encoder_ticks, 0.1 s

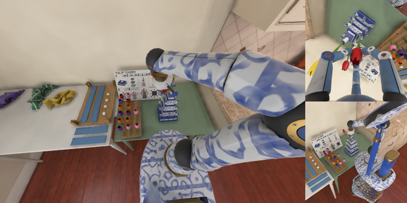R joints -70 -17 -38 124 -35 66 -45, 387 52 433, 30 -23 -93, 2 97 -24, 28, tips 0 -21 146, 20 12 146, -19 11 146. Torso joints 593. Base. Camera 12 146 866, 57 -4 -82, -7 -100 0
1252,1852,1617,3461,1653,2799,1539,28,0,-21,146,20,12,146,-19,11,146,593,0,0,2048

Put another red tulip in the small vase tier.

1262,1864,1629,3504,1625,2754,1580,14,0,-12,143,10,4,141,-11,7,143,593,0,0,2048
